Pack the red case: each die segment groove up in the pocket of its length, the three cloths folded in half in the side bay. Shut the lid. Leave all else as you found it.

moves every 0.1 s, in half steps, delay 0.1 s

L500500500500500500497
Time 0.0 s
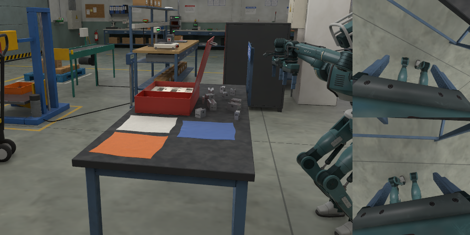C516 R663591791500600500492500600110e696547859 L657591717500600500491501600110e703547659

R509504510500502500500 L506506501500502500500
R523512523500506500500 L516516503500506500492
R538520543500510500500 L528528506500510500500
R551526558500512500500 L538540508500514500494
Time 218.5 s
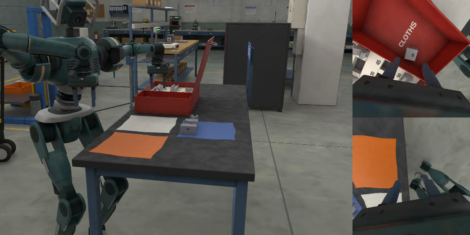C516 R408586590500600500400500500059e343518552 L475595725500600500402500479059e432546787

hold
L501502503
L501514503
L501528503500502500500
L500546504
L500560504500504500500e497498501
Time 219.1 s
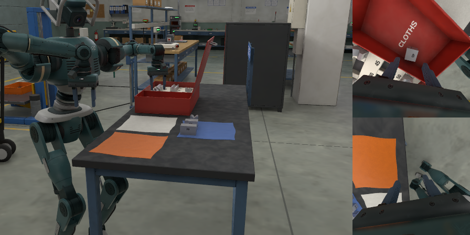C516 R408586590500600500400500500059e343518552 L475598725500600500402500480059e432545787

L498566504e503500497
L500566500e511498496
L500556500e513498495
L502544501e510502498
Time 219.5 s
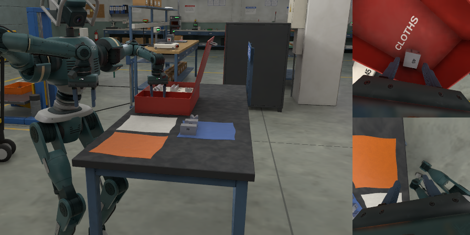C516 R408587590500600500400500500059e343519552 L475612726500600500402500482059e433545787

L502532501e511498496
L500522500e508498497
L498510499
hold
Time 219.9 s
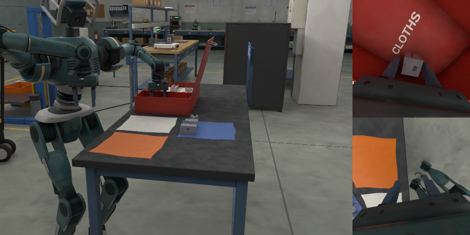C516 R408586590500600500400500500059e343518552 L475619726500600500402500482059e435544786

L500500500
L500500500500500500460
L500500500500500500460
L500500500500500500460
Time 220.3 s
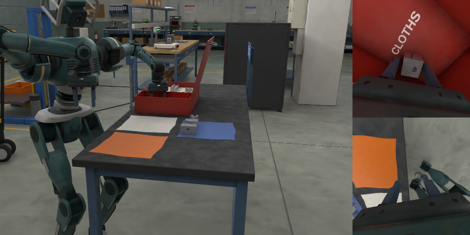C516 R408586590500600500400500500059e343518552 L475620726500600500402500482058e435544786

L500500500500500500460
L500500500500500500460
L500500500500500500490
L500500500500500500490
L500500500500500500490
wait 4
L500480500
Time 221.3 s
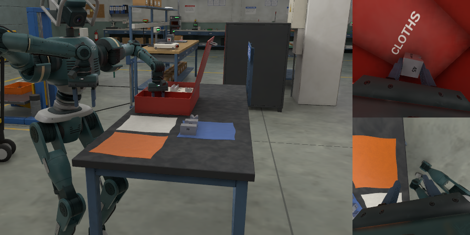C516 R408586590500600500400500500059e343518552 L475620726500600500402500482042e435544786

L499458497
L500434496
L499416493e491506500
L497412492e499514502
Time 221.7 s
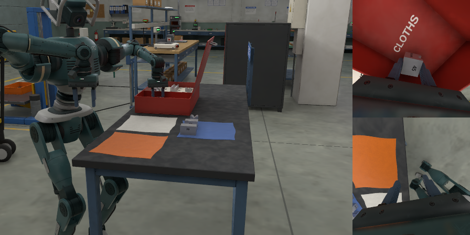C516 R408586590500600500400500500059e343518552 L475612725500600500402500482043e433544787

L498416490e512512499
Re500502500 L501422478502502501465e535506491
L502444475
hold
